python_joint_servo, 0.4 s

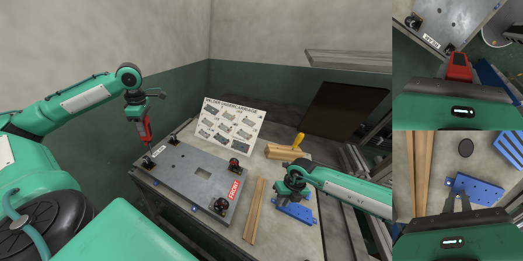R joints 83 33 -104 97 -95 79 36, 551 -150 36, -9 -6 -99, 49 -87 1, 17. L joints 90 87 -67 124 104 -110 -21, 384 440 327, 0 1 -100, -87 -50 -1, 42. Torso joints 614. Base. Camera 121 39 643, 69 41 -60, 51 -86 0
right.servo_j([1.452, 0.572, -1.813, 1.699, -1.650, 1.381, 0.630])
right.gripper.move(0.017)
left.servo_j([1.579, 1.523, -1.163, 2.172, 1.809, -1.916, -0.360])
left.gripper.move(0.042)
torso.move(0.614)
base.move(0.000, 0.000, 0.000)

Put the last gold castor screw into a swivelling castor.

right.servo_j([1.451, 0.573, -1.812, 1.700, -1.650, 1.380, 0.637])
right.gripper.move(0.000)
left.servo_j([1.580, 1.522, -1.161, 2.171, 1.810, -1.918, -0.359])
left.gripper.move(0.032)
